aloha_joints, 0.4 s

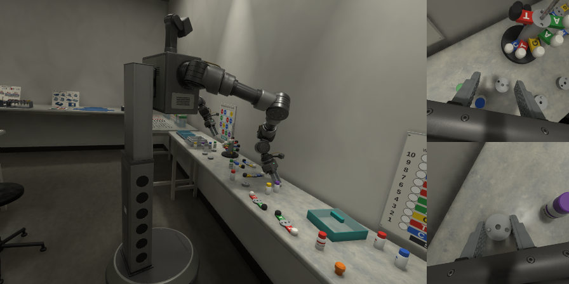R joints 74 36 -122 88 -65 -41 32, 505 -439 17, 24 -49 -84, -89 -45 0, 41. L joints 72 51 -95 102 -40 -10 -103, 557 241 136, 33 -44 -83, -81 -59 -1, 58. Torso joints 841. Base. Camera -413 -1085 467, 57 79 -24, 82 -56 9
[1.255, 0.895, -1.653, 1.781, -0.695, -0.172, -1.792, 0.53, 1.295, 0.636, -2.135, 1.542, -1.139, -0.711, 0.562, 0.37, 0.841, 0.000, 0.000, 0.000]

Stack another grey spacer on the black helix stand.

[1.253, 0.895, -1.653, 1.778, -0.693, -0.170, -1.795, 0.53, 1.353, 0.622, -2.130, 1.636, -1.225, -0.713, 0.618, 0.32, 0.842, 0.000, 0.000, 0.000]
